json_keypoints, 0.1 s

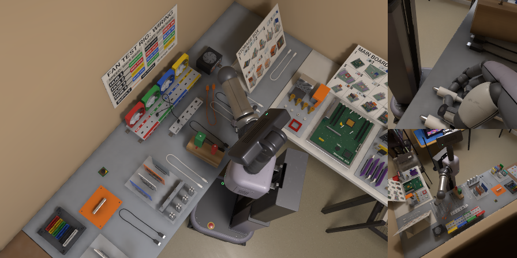R 81 -334 800, -57 16 -80, 42 90 -12, 0, tips 15 30 90, 15 49 92, 5 38 53, -8 37 47. Base. Camera 221 376 2443, 7 -36 -93, -95 -30 5
{"arm": {"points": [149.3, -353.6, 896.8, 76.2, -343.7, 801.6, 84.8, -325.3, 799.1], "thumb": [15.0, 30.1, 90.1], "index": [15.2, 48.7, 92.3], "middle": [5.3, 37.7, 52.7], "ring": [-8.4, 36.5, 46.9]}, "base": [0.0, 0.0, 0.000]}

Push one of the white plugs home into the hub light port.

{"arm": {"points": [149.0, -352.0, 902.6, 78.0, -343.3, 805.8, 86.6, -324.8, 803.3], "thumb": [20.0, 59.1, 63.3], "index": [23.3, 19.8, 61.4], "ring": [-8.4, 36.2, 46.9]}, "base": [0.0, -0.1, 0.000]}
